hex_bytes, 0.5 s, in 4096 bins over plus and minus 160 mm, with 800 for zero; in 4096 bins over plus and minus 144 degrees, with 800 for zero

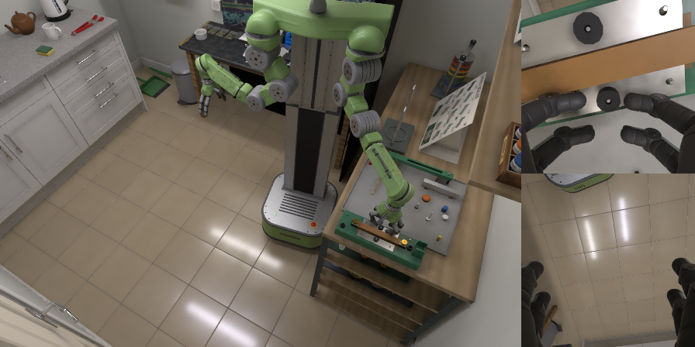R -296 1198 1408, 0 100 0, -61 0 -79, 126, tips 18 -74 147, 18 74 147, -18 74 147, -18 -74 147. L 468 1281 713, 0 100 -1, -70 0 72, 33, tips 18 21 131, 18 -28 130, -18 -20 130, -18 21 131. Base. Camera 1341, -3 79 62, 100 4 0

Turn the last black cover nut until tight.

8048047FF8008008000008008008008008008008008008008008008007C37AC71E8018007FCC368007EF8098008377FF800800800800800800800800800
